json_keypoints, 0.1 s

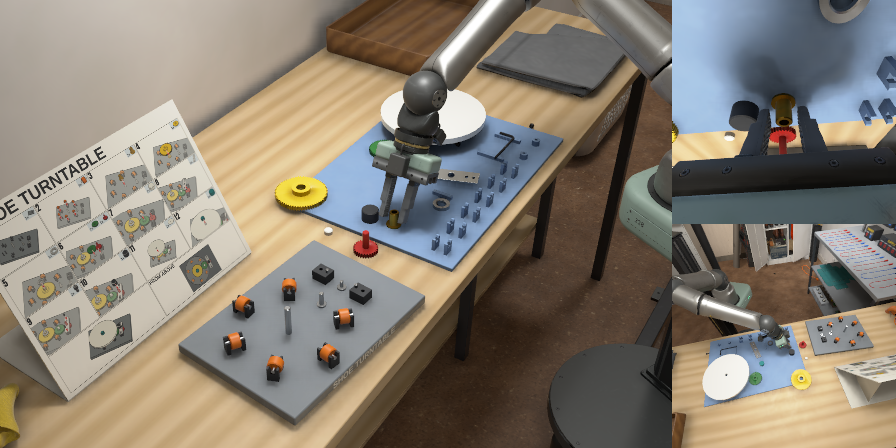R 531 -246 35, 37 18 -91, -44 90 0, 29. Base. Camera 1254 827 1003, -39 -69 -61, -87 50 -1
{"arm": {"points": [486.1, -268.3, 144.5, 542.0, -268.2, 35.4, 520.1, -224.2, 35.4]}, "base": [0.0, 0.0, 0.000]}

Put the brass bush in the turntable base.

{"arm": {"points": [486.7, -268.5, 144.8, 535.9, -255.2, 35.7, 526.9, -237.1, 35.7]}, "base": [-0.1, 0.0, 0.000]}
